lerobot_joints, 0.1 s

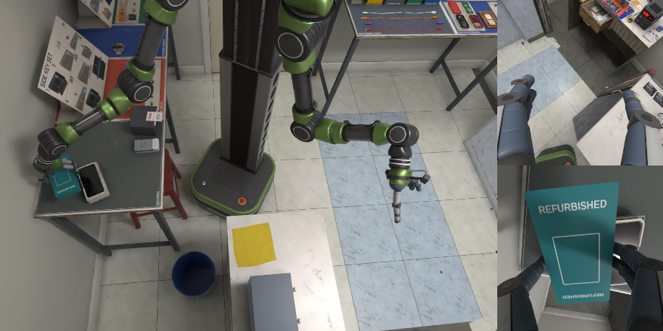R joints 23 26 63 -11 -53 -163, 626 -472 90, -5 1 -100, -81 59 4, 85, tips 0 -53 145, 12 49 146, -12 49 146. L joints 82 12 118 46 -91 89, 252 738 346, 20 61 -77, 97 -23 7, 126, tips 0 75 145, 12 -74 147, -12 -74 147. Torso joints 779. Base. Camera 856 377 1332, -44 -14 -89, -43 90 6
{"right_j1.pos": 23.0, "right_j2.pos": 26.1, "right_j3.pos": 63.0, "right_j4.pos": -11.4, "right_j5.pos": -52.7, "right_j6.pos": -163.2, "right_grip.pos": 67, "right_thumb_x.pos": 0.0, "right_thumb_y.pos": -52.8, "right_thumb_z.pos": 145.1, "right_index_x.pos": 11.5, "right_index_y.pos": 48.9, "right_index_z.pos": 146.4, "right_middle_x.pos": -11.5, "right_middle_y.pos": 48.9, "right_middle_z.pos": 146.2, "left_j1.pos": 81.9, "left_j2.pos": 11.9, "left_j3.pos": 118.1, "left_j4.pos": 46.4, "left_j5.pos": -91.1, "left_j6.pos": 89.4, "left_grip.pos": 100, "left_thumb_x.pos": 0.0, "left_thumb_y.pos": 75.2, "left_thumb_z.pos": 145.4, "left_index_x.pos": 11.5, "left_index_y.pos": -74.1, "left_index_z.pos": 146.5, "left_middle_x.pos": -11.5, "left_middle_y.pos": -74.1, "left_middle_z.pos": 146.5, "t1.pos": 778.7, "forward.pos": 0.0, "left.pos": 0.0, "turn_left.pos": 0.0}

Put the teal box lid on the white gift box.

{"right_j1.pos": 18.3, "right_j2.pos": 21.0, "right_j3.pos": 71.1, "right_j4.pos": -14.4, "right_j5.pos": -60.5, "right_j6.pos": -159.7, "right_grip.pos": 56, "right_thumb_x.pos": 0.0, "right_thumb_y.pos": -45.1, "right_thumb_z.pos": 145.4, "right_index_x.pos": 11.5, "right_index_y.pos": 41.9, "right_index_z.pos": 146.5, "right_middle_x.pos": -11.5, "right_middle_y.pos": 41.7, "right_middle_z.pos": 146.3, "left_j1.pos": 81.9, "left_j2.pos": 11.9, "left_j3.pos": 118.1, "left_j4.pos": 46.4, "left_j5.pos": -91.1, "left_j6.pos": 89.4, "left_grip.pos": 100, "left_thumb_x.pos": 0.0, "left_thumb_y.pos": 75.2, "left_thumb_z.pos": 145.4, "left_index_x.pos": 11.5, "left_index_y.pos": -74.1, "left_index_z.pos": 146.5, "left_middle_x.pos": -11.5, "left_middle_y.pos": -74.1, "left_middle_z.pos": 146.5, "t1.pos": 778.7, "forward.pos": 0.0, "left.pos": 0.0, "turn_left.pos": 0.0}
